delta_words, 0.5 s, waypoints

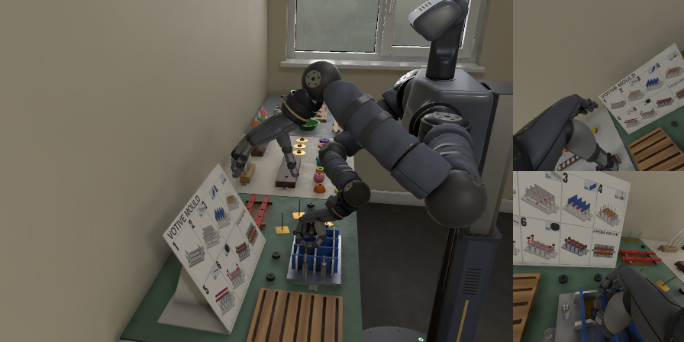R 136 739 1098, -23 94 -27, -76 0 65, 0, tips 18 38 106, 19 52 108, 7 45 64, -10 42 57, -22 41 52. L 18 386 860, 0 100 0, 98 0 -17, 96, tips 15 12 123, 21 -106 124, 4 -106 125, -13 -107 122, -28 -104 102. Base. Camera 813, 0 41 91, 100 1 0

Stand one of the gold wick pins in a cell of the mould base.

R down 6 tipaway 0t500503499i501496498m500500500r500500500l501499501 L right 0 B500500500
